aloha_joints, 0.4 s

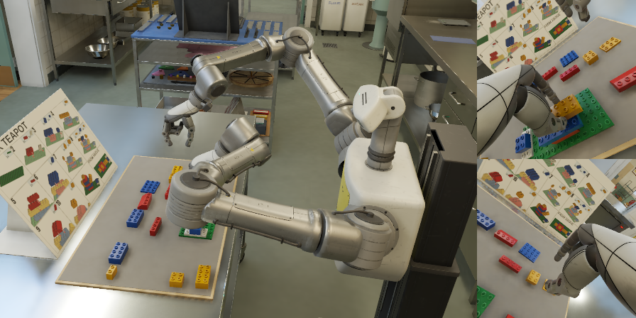R joints 123 69 -112 97 -82 52 -136, 648 -201 1006, 0 0 -100, 99 11 0, 25, tips 14 22 134, 16 78 135, 7 47 80, -11 43 72. L joints 98 30 -76 123 66 -100 117, 533 -82 925, 0 0 -100, -100 -8 0, 15, tips 15 -28 134, 17 -70 135, 7 -48 68, -11 -47 60. Torso joints 546. Base. Camera 242 1046 1702, 14 -85 -50, -98 -18 3
[1.715, 0.527, -1.329, 2.151, 1.151, -1.737, 2.034, 0.14, 0.015, -0.028, 0.134, 0.017, -0.070, 0.135, 0.007, -0.048, 0.068, -0.011, -0.047, 0.060, 2.146, 1.212, -1.961, 1.688, -1.436, 0.901, -2.368, 0.24, 0.014, 0.022, 0.134, 0.016, 0.078, 0.135, 0.007, 0.047, 0.080, -0.011, 0.043, 0.072, 0.546, 0.000, 0.000, 0.000]

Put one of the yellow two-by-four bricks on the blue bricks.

[1.697, 0.520, -1.347, 2.152, 1.126, -1.731, 2.041, 0.00, 0.017, -0.060, 0.123, 0.022, -0.041, 0.123, 0.007, -0.048, 0.068, -0.011, -0.046, 0.061, 2.143, 1.208, -1.959, 1.681, -1.433, 0.901, -2.373, 0.24, 0.014, 0.022, 0.135, 0.016, 0.079, 0.135, 0.007, 0.047, 0.081, -0.011, 0.043, 0.072, 0.546, 0.000, 0.000, 0.000]
